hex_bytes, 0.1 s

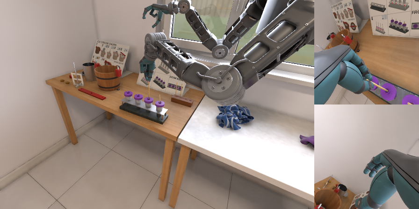R -45 65 1048, -57 80 17, -77 -59 24, 60, tips 15 9 124, 24 84 126, 7 84 125, -10 40 66. L -27 317 756, 2 100 -6, 44 -6 -90, 0, tips 15 -36 125, 20 -51 123, 6 -49 125, -10 -41 59. Base. Camera 562, 3 54 84, 100 -6 0

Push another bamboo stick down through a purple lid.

80080080080080080061E800800800800800800800800800800800800800800800800800800FFF800800800800800800800800800800800800800800800
